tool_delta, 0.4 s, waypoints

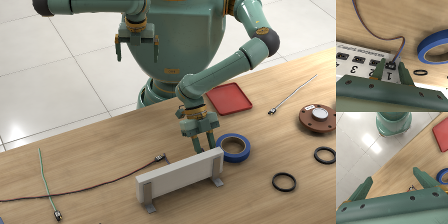R -100 1082 1516, 0 100 0, 100 0 -6, 110. L 121 1234 1218, 25 82 -52, 89 1 45, 36. Base. Camera 2102, 0 66 75, 100 0 0

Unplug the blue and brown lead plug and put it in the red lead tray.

R500500500 L502499498500500500464
